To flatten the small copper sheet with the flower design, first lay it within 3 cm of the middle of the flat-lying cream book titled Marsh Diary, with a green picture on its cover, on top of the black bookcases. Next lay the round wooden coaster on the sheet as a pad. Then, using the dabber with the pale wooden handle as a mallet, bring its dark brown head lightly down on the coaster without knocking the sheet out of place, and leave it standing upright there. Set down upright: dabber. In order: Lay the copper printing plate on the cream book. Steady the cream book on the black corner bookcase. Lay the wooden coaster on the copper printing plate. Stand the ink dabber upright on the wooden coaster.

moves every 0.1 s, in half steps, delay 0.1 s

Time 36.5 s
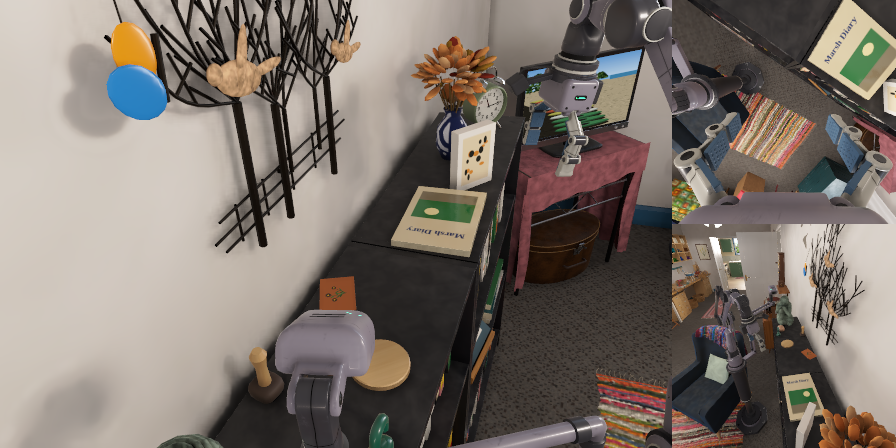C532 R580596439486599502489496599106

hold
R488508500500500502500
R467518499499500504500
R441532498499502506500
R421544497499502510500
R406552495498502512500
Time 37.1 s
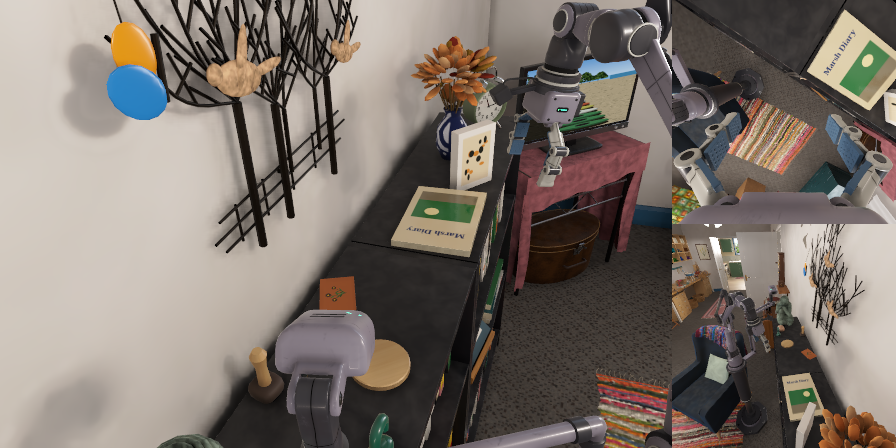C532 R569602439481598502490496599106

R402554496498504512500
R402554496498504512500
R402556496498502512500
R402556496498502512500
R401556498498502514500
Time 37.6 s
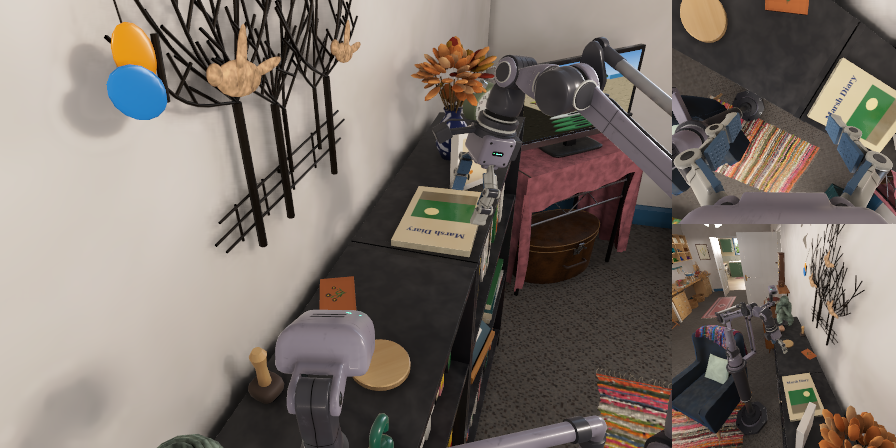C532 R545616438472596501493497600106

R401554498498504514500
R400554496498504512500
R402554496498502512500
R401554498498502514500
R401554498498502514500
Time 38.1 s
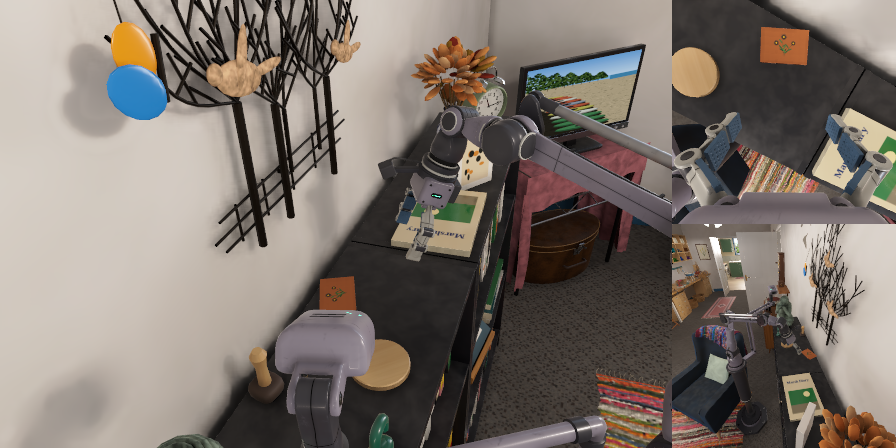C532 R518631437461592500496498600106

R400554496498502512500
R402552496498504512500
R405552497500504512500
R417546498500502512500
R435534497499502510500
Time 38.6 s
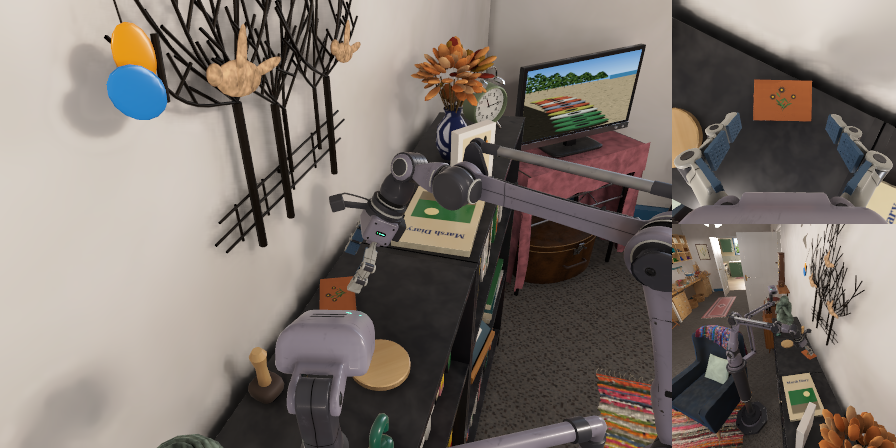C532 R492646436450587500499499600106

R462522499
R484512500
R498504500
R500502500
hold
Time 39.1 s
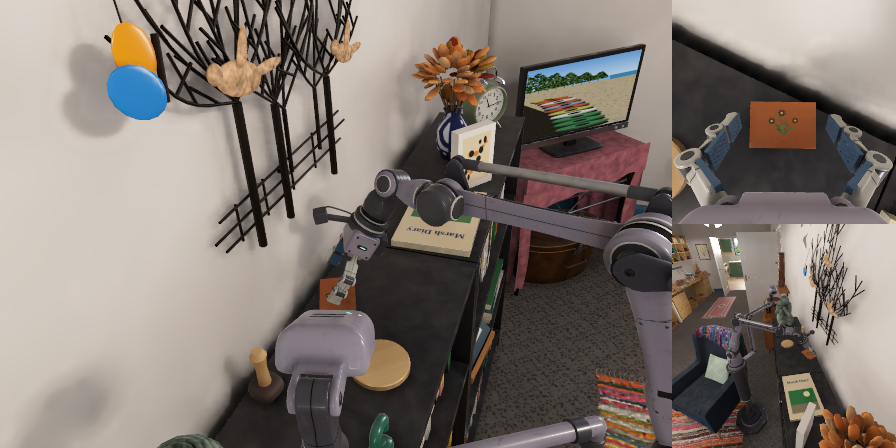C532 R485650436447585500499500600106

hold
R500502500
R500516500
R498530498
R498534498
R500528500
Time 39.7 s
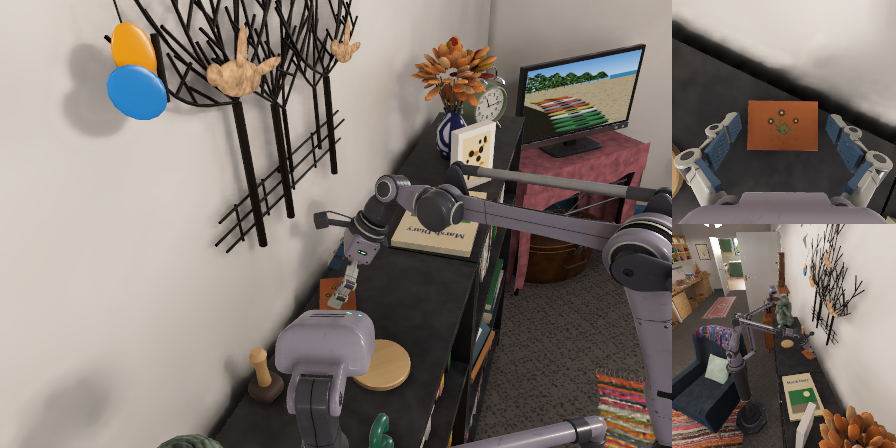C532 R485654436447585500499500600106

R500516500
R500506500
hold
hold
R500500500498498500490
R500496500498498500490
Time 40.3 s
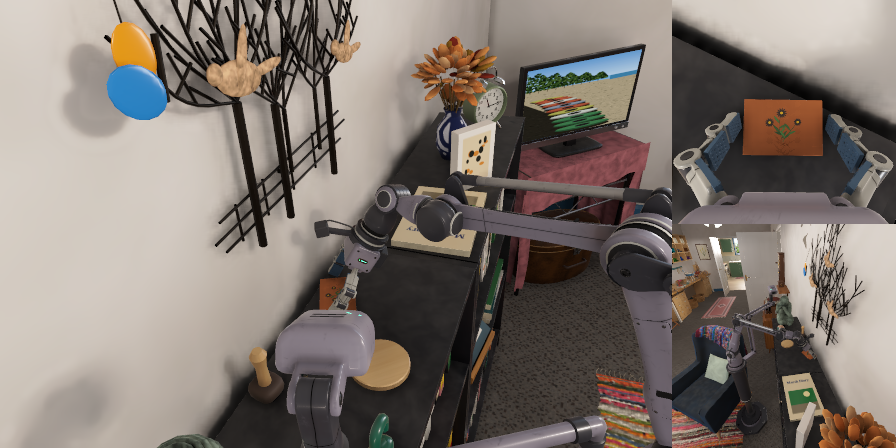C532 R485657436447585501499499600106

R500496498498500500480
hold
hold
R500500498
R500490498
R500476498
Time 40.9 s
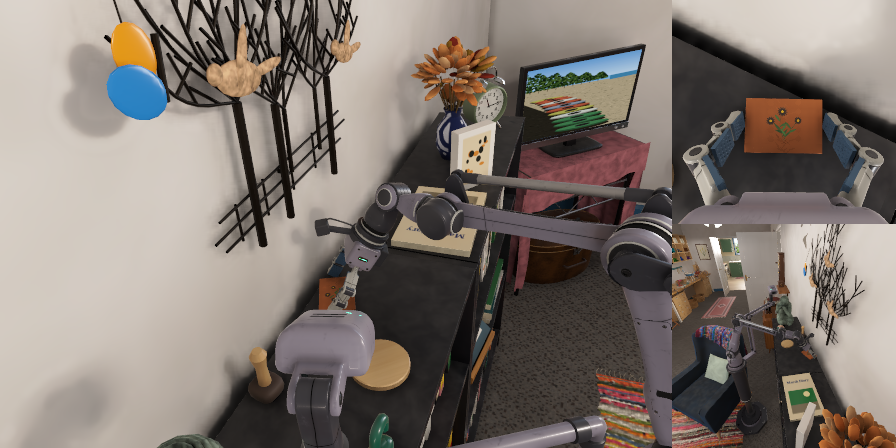C532 R485656436447585500499499600100

R500460500
R500452500
R500468500
hold
R500498500
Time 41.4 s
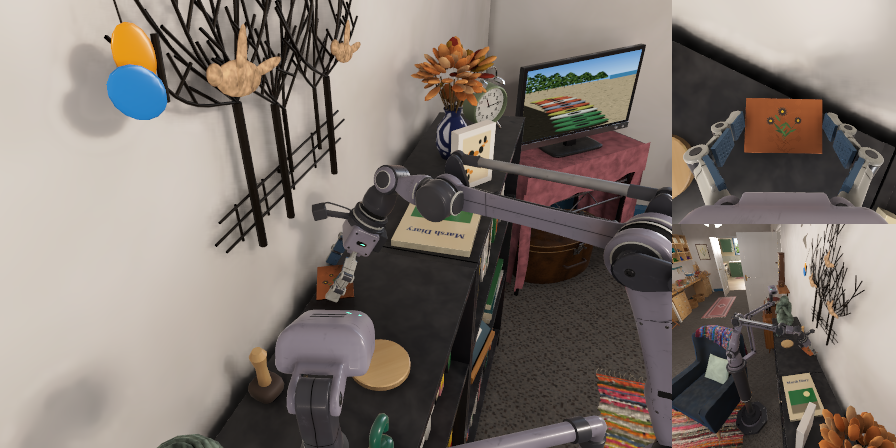C532 R485648436447585499499500600100

hold
R503498504
R516500516500508500500
R533498530500516500500
R549498548500524500500
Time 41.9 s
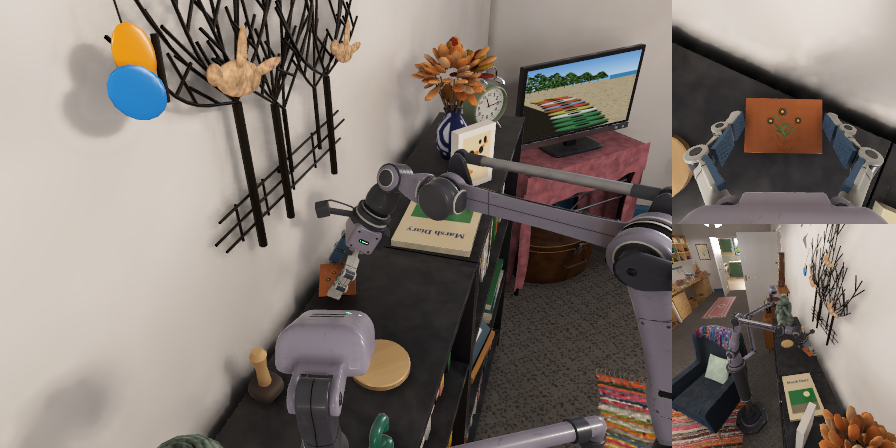C532 R487648438447585501503500600100

R564498564500532500500
R573498570500536500500
R575498570500536498500
R575498570502536498500
R573496570502536500500
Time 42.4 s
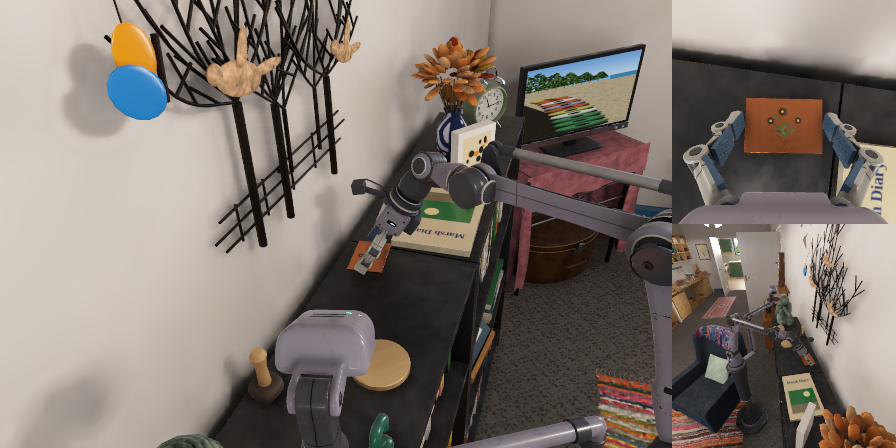C532 R507647457451585519536500593100

R573498570500536500500
R575498570500536500500
R575498570500536498500
R573498570500536498500
R575498572502536500500
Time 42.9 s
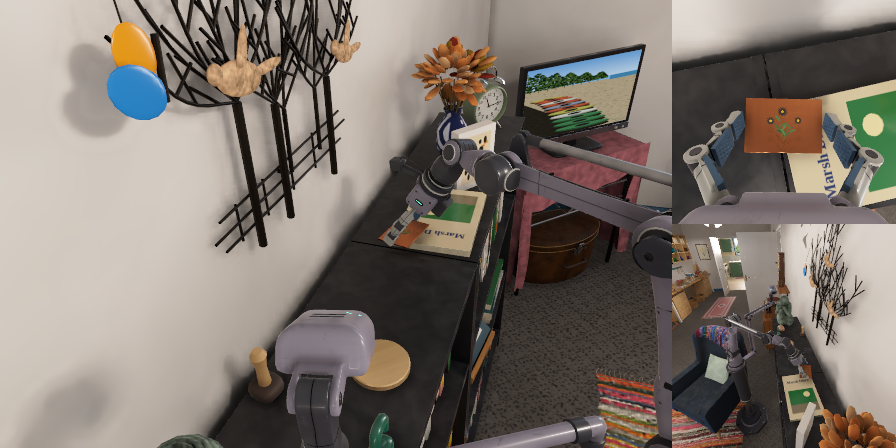C532 R525647474459585532562500578100

R575498570502536500500
R575496570500538500500
R570500565500534498500
R554514551500526498500
R533526532502516500500
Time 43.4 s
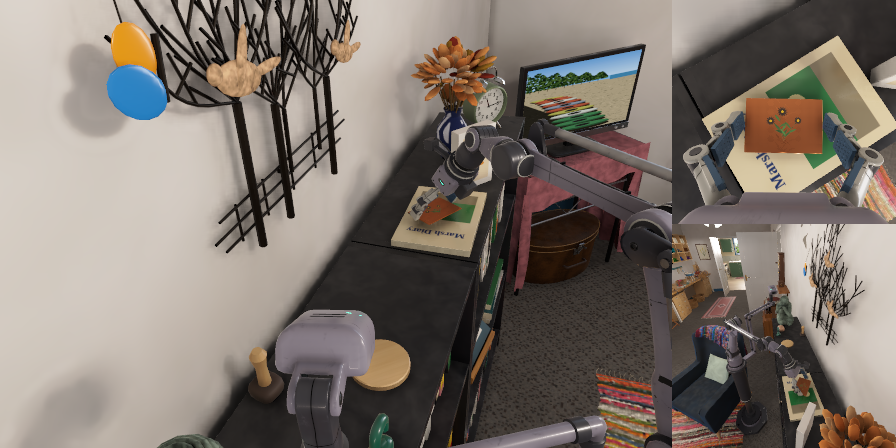C532 R545647493472585544585500553100

R516530516502508500500
R505526503
R500514500
hold
hold
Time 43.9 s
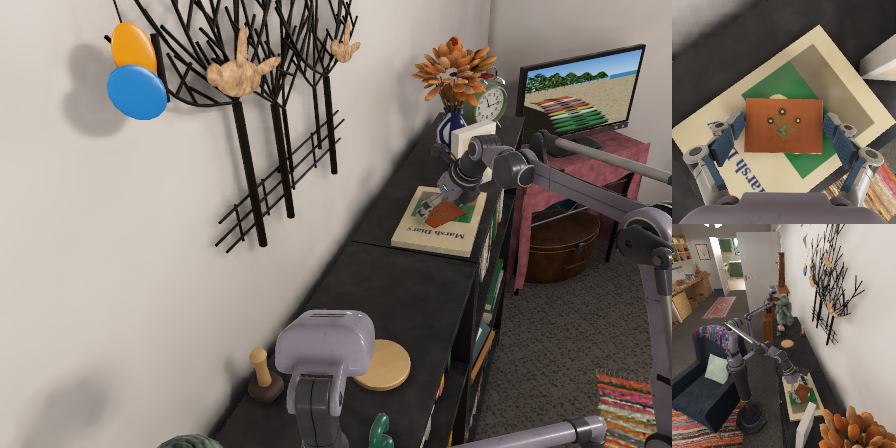C532 R548652495474585546587499550100

R500506498498500500510
hold
hold
hold
R498490500
R498470498500496500500
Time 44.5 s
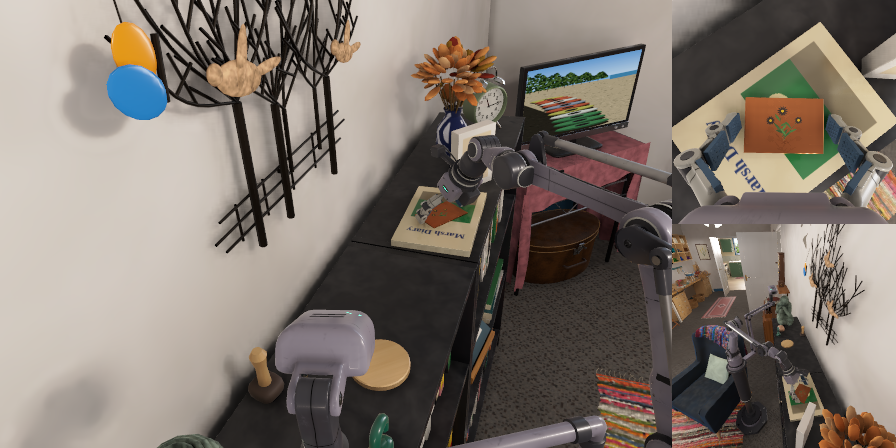C532 R548653495474585546587499550106

R494454485500492500500
R484444460500490500500
R471454435500486500500
R462476415500482500500
R460492405500480500500
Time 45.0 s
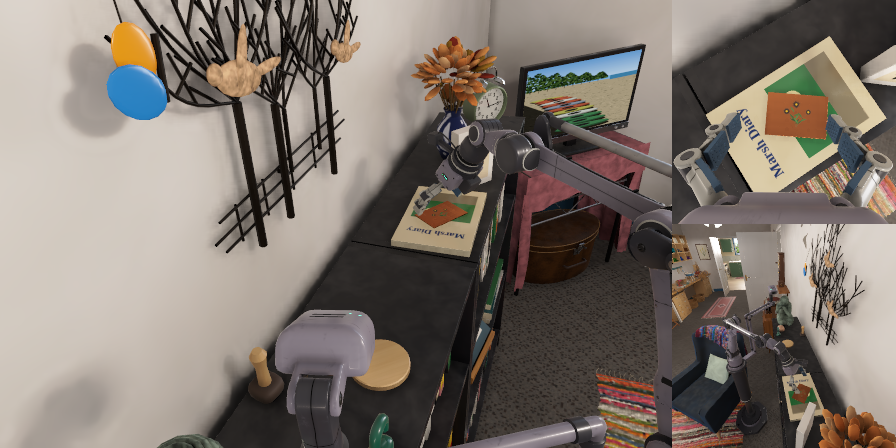C532 R544642487471585543582499557106

R458498403498478500500
R458498403498478500500
R458498401498478498500
R460496401498480498500
R460496403498480500500
